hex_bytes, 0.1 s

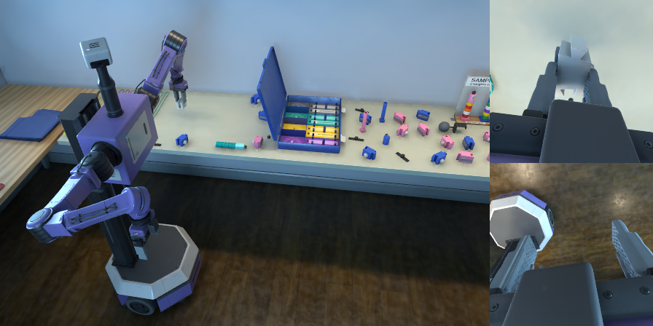R -373 1048 836, 0 100 0, -19 0 -98, 94. L -427 1178 1970, 0 100 1, 92 1 -38, 34. Base. Camera 1298, -3 65 76, 100 5 0

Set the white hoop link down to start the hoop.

8008008008008008000007FD80188E800800800BCF800800800
